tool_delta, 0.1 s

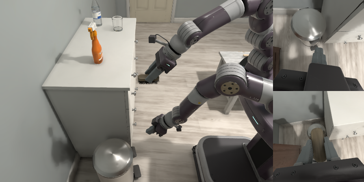R 49 453 563, -57 82 0, 1 1 100, 33. L 61 794 519, -56 81 15, 25 -1 97, 0. Camera 1389, -1 69 72, 100 1 0

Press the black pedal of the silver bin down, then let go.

R489500516500500500491 L489500515500500500501
